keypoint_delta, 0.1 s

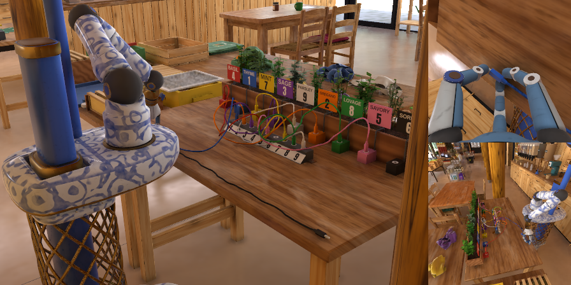R -302 666 1798, -25 89 39, 48 46 -75, 24, tips 0 -31 147, 13 7 147, -12 8 147. Base. Camera 1505, -2 38 93, 100 4 0

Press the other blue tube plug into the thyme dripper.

R511510484485475522476482535t500500499i498500500m502500500 B500500500
